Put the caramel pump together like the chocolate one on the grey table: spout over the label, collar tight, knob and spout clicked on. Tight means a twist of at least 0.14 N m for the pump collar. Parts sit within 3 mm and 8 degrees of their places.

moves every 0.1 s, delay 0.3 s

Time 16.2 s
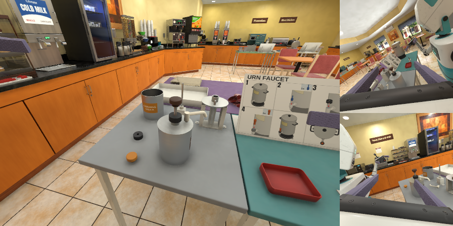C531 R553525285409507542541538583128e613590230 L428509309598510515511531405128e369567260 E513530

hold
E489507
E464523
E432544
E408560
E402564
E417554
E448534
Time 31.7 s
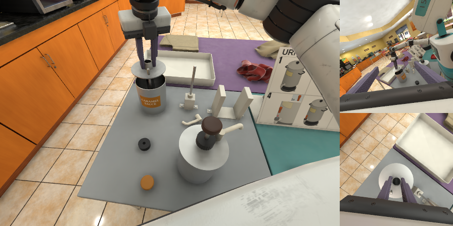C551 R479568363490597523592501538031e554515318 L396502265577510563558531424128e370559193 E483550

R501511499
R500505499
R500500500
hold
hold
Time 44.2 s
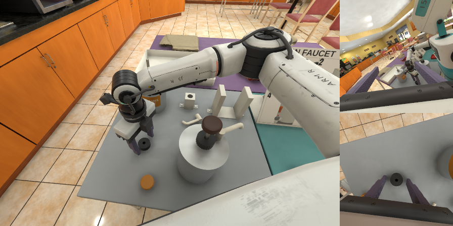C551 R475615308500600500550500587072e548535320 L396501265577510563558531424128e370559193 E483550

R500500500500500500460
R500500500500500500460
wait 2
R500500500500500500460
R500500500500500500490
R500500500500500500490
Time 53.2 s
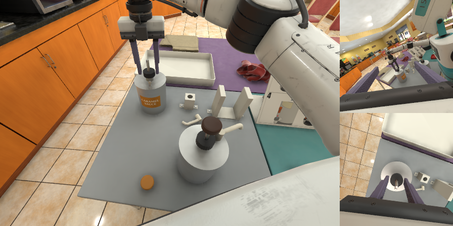C551 R479573362500600500599500515054e536517316 L396502265577510563558531424128e370560193 E483550

R500500500500447500500
R501499500500446500500
R501500501500446500500
R500500500500446500500
R499500500500446500500
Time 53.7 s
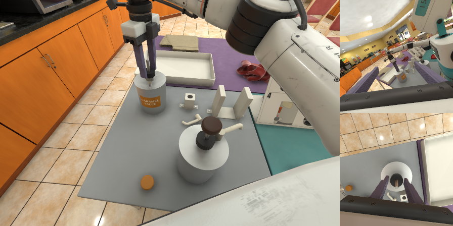C551 R479573362500600500537500593054e537518316 L396502265577510563558531424128e370560193 E483550

R499500500500447500500
R500500500500447500500
R500500500500446500500
R500500500500446500500
R500500500500446499500
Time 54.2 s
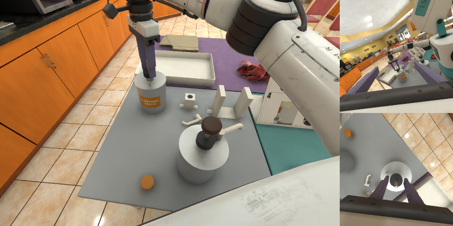C551 R479573362500600500439500579054e537519316 L396502265577510563558531424128e370560193 E483550

R500500500500446499500
R500500499500446500500
R500500500500450500500
R500500500500470500500
R500501500500490499500
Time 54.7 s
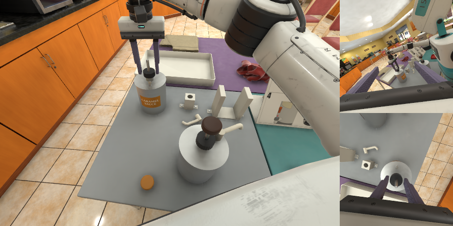C551 R479573362500600500401500487054e537519316 L396502265577510563558531424128e370560193 E483550

hold
R500500500
R500500500500501500460
R500500500500500500460
R500500500500500500460
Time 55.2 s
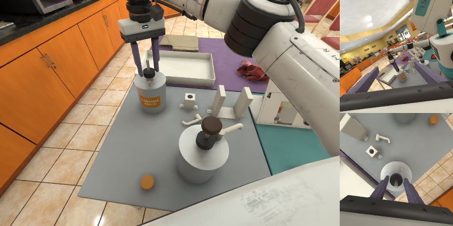C551 R479573362500600500413500451054e537520316 L396502265577510563558531424128e370560193 E483550

hold
hold
R500500500500500501490
R500500500500504500490
R500500500500523500490
R500501500500543501500
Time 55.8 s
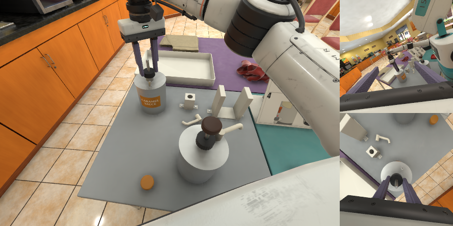C551 R479573362500600500412500452045e536520316 L396502265577510563558531424128e370560193 E483550

R500502500500552500500
R500502500500554500500
R499502500500554501500
R499502500500553501500
R499502500500553501500
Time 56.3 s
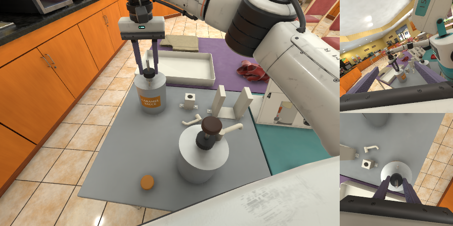C551 R479573362500600500400500505045e537519317 L396502265577510563558531424128e370560193 E483550

R499502500500554501500
R499502500500554501500
R499502500500554501500
R499502500500554501500
R499502500500554500500
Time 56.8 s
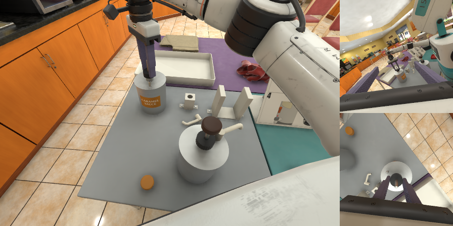C551 R479573362501600500454500589045e536519316 L396502265577510563558531424128e370560193 E483550

R499502501500554500500
R499502501501553500500
R499502501501553500500
R499502501500554500500
R499502501500554500500e500497499
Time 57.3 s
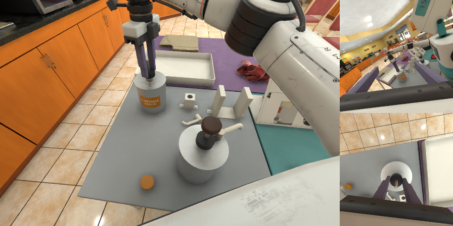C551 R479573362500600499553500585045e536519316 L396502265577510563558531424128e370560194 E483550

R500502501501554500500
R500502501501554500500
R500502501500554500500
R500502501500554500500
R500502501500554500500
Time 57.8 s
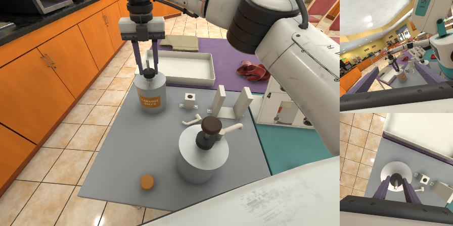C551 R479573362500600500600500498045e537518316 L396502265577510563558531424128e370560194 E483550

R500502501500553500500
R500502500500553500500
R500501500500554500500
R500500500500550500500
R500500500500531500500
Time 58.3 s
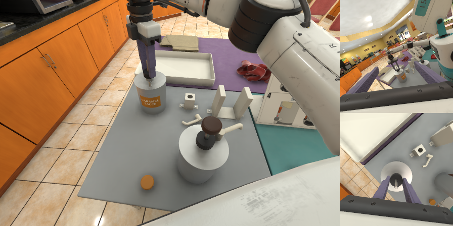C551 R479574362500600500549500413045e537517316 L396502265577510563558531424128e370560194 E483550

hold
R500499500500502500500
hold
hold
hold
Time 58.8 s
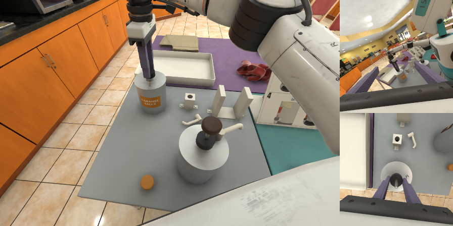C551 R479574362500600500482500402045e537516316 L396502265577510563558531424128e370559193 E483550

hold
hold
hold
hold
R500499500500500500510
R500499500500500500509
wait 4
R500500500500487500500
R500500500500465500500
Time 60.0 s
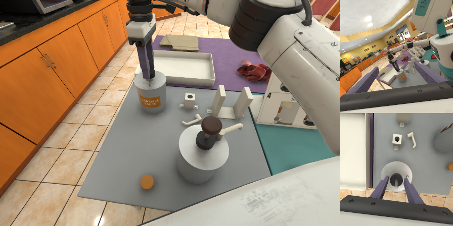C551 R479573362500600500482500402054e537516316 L396502265577510563558531424128e370559193 E483550

R500500500500451500500
R500500500500447500500
R500500500500446500500
R500500500500446500500
R500500500500446500500
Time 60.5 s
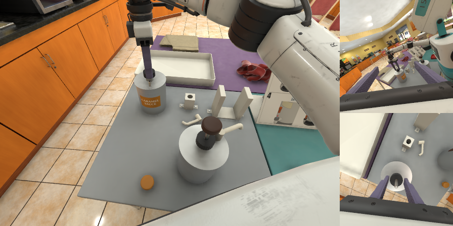C551 R479573362500600500527500404054e537517316 L396502265577510563558531424128e370560193 E483550

R500501500500447500500
R500501500500447500500
R500500500501446500500
R500500500501446500500
R500500500500446500500
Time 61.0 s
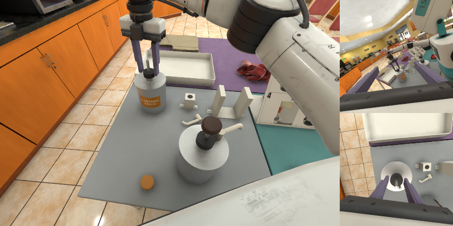C551 R479573362500600500597500474054e537518316 L396502265577510563558531424128e370560193 E483550

R500500500500446500500
R500500500500447500500
R500500500500447500500
R500500500500446500500
R500500500500446500500
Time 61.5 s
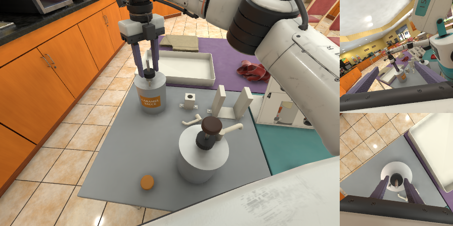C551 R479573362500600500571500570054e537518316 L396502265577510563558531424128e370560193 E483550

R500500500500446500500
R500500500500446500500
R500500500500447500500
R500500500500447500500
R500500500500446500500
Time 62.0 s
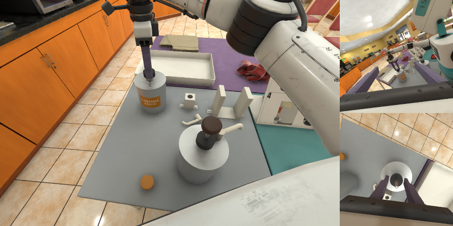C551 R479573362500600500476500597054e537519316 L396502265577510563558531424128e370560193 E483550

R500500500500446500500
R500500500500446499500
R500500500500446499500
R500500500500447500500
R500500500500459500500
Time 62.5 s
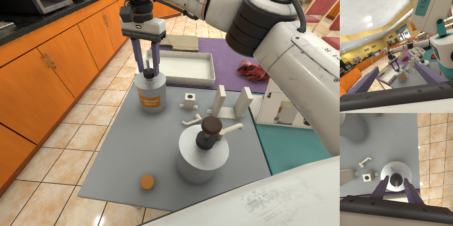C551 R479573362499600500404500529054e537520317 L396502265577510563558531424128e370560193 E483550

R500500500500481500500
R500500500500495500500
hold
hold
R500500500500501500460
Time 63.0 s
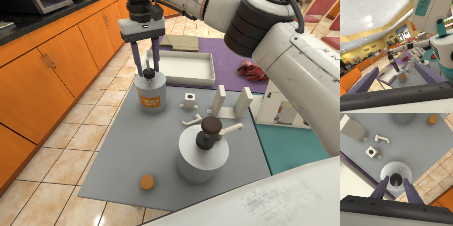C551 R479573362500600500412500452054e536520316 L396502265577510563558531424128e370560193 E483550

R500500500500501500460
R500500500500500500460
hold
R500500500500500500460
R500500500500500500490
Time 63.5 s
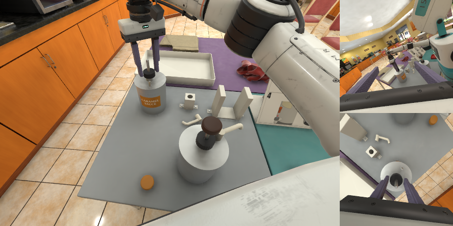C551 R479573362500600500412500452054e537520316 L396502265577510563558531424128e370560193 E483550

R500501500500512500490
R500501500500535500490
R500502500500549500500
R500502500500553500500
R500502500500554500500
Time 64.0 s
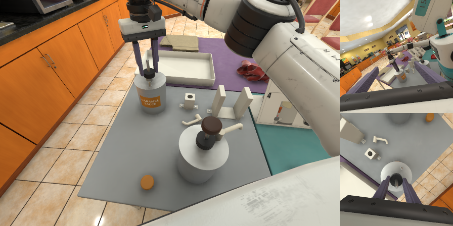C551 R479573362500600500406500466045e537520317 L396502265577510563558531424128e370560193 E483550

R500502500500554500500
R500502500500554500500
R500502500500554500500
R500502500500553500500
R500502500500553500500
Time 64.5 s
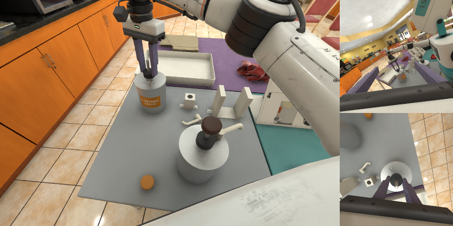C551 R479573362500600500422500563045e537520317 L396502265577510563558531424128e370560193 E483550

R500502500500554500500
R500502500500554500500
R500502500500554500500
R500502500500554500500e500497500
R500502500500553500500
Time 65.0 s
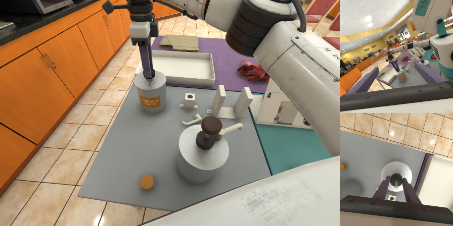C551 R479573362500600500514500599045e537519317 L396502265577510563558531424128e370560193 E483550

R500502500500553500500
R500502500500554500500
R500502500500554500500
R500502500500554500500
R500502500500554500500
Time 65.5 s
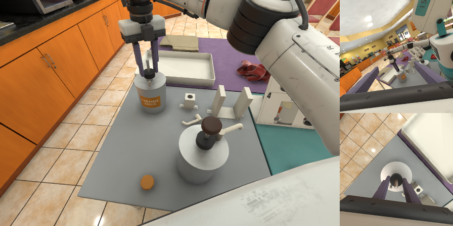C551 R479574362500600500592500538045e537518316 L396502265577510563558531424128e370560193 E483550

R500502500500554500500
R500502500500554500500
R500502500500553500500
R500502500500553500500
R500502500500554500500
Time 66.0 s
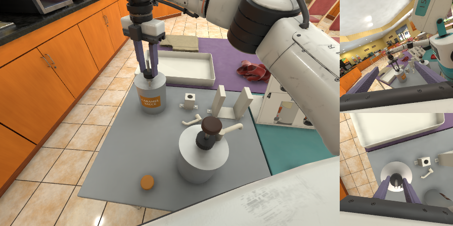C551 R479574362500600500580500440045e537518316 L396502265577510563558531424128e370560193 E483550

R500501500500554500500
R499500500500541500500
R500500500500519500500
hold
hold
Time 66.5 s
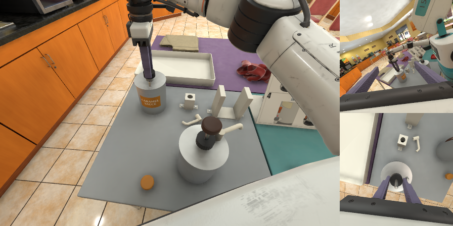C551 R479574362500600500492500400045e537517316 L396502265577510563558531424128e370560193 E483550

R500500500500500500500
hold
R500500500500500500510
R500500500500500500509
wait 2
R499500500500488500500
R499500500500466500500
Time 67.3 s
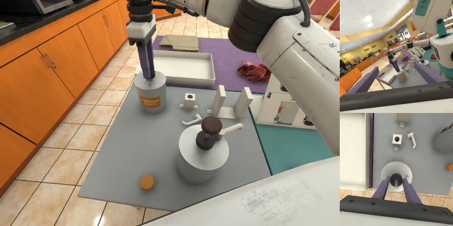C551 R479574362500600500482500402055e537517316 L396502265577510563558531424128e370560193 E483550

R500500500500451500500
R501500500500447500500
R500500500500446500500
R500500500500446500500
R500501500500446500500
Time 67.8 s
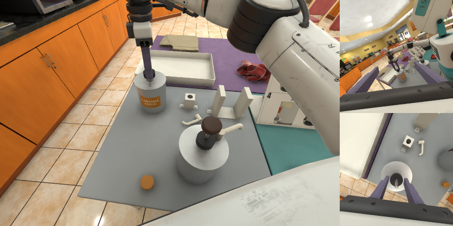C551 R479574362500600500527500404054e537517316 L396502265577510563558531424128e370560193 E483550

R500501500500446500500
R500500500500447500500
R500499500500447500500
R500500500500446500500
R500500500500446500500
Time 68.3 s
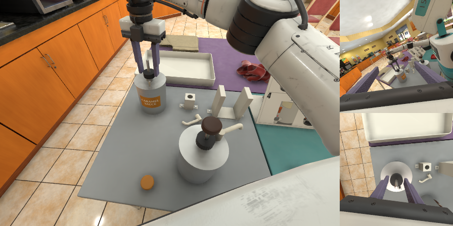C551 R479574362500600500597500474054e537518316 L396502265577510563558531424128e370560193 E483550

R500500500500446500500
R500500500500446500500
R500500500500447500500
R500500500500447500500
R500500500500446500500
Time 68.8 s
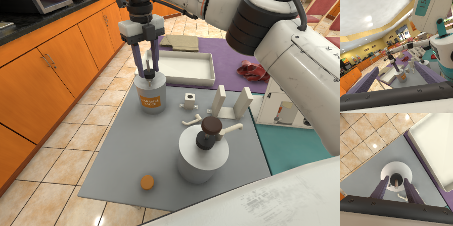C551 R479574362500600500571500570054e537519316 L396502265577510563558531424128e370560193 E483550

R500500500500446500500
R500500500500446500500
R500500500500446500500
R500500500499447500500
R500500500500447500500
